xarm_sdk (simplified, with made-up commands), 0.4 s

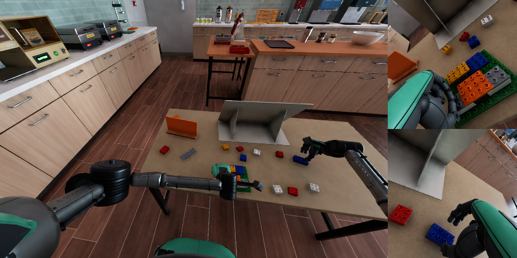R 575 -504 773, 0 0 -100, 95 -31 0, 42, tips 15 18 124, 23 75 126, 7 76 125, -10 40 66, -22 39 60. L 403 -82 753, 1 0 -100, -100 -3 -1, 0, tips 18 -38 105, 19 -53 107, 6 -44 72, -10 -40 64, -21 -39 57. Base. Head 7 40. Camera 118 10 1350, 71 9 -70, 12 -99 -1
right.set_servo_cartesian([575.3, -503.8, 772.9, 180.0, 0.0, 72.2])
right.set_gripper_position(369)
right.move_thumb(14.9, 18.5, 124.5)
right.move_index(23.4, 74.8, 125.5)
right.move_middle(6.7, 75.5, 125.2)
right.move_ring(-9.7, 40.2, 66.4)
right.move_little(-21.7, 38.8, 59.9)
left.set_servo_cartesian([402.8, -82.5, 753.1, -179.5, -0.2, -88.6])
left.set_gripper_position(0)
left.move_thumb(17.5, -38.4, 105.0)
left.move_index(19.2, -53.4, 106.5)
left.move_middle(6.4, -43.6, 72.0)
left.move_ring(-10.0, -39.8, 64.1)
left.move_little(-20.9, -38.7, 57.4)
base.move(0.0, 0.0, 0.0)
head.move(6.9, 39.9)

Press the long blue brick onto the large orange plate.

right.set_servo_cartesian([574.9, -503.6, 773.9, 179.9, 0.0, 72.2])
right.set_gripper_position(367)
right.move_thumb(15.1, 18.8, 124.5)
right.move_index(23.4, 74.8, 125.6)
right.move_middle(6.8, 75.7, 125.3)
right.move_ring(-9.8, 40.2, 66.5)
right.move_little(-21.2, 39.5, 59.5)
left.set_servo_cartesian([402.9, -82.2, 798.0, -180.2, -0.3, -88.6])
left.set_gripper_position(44)
left.move_thumb(17.4, -32.7, 106.7)
left.move_index(17.6, -61.1, 107.8)
left.move_middle(6.5, -43.6, 74.6)
left.move_ring(-10.1, -39.9, 65.3)
left.move_little(-21.1, -38.7, 59.5)
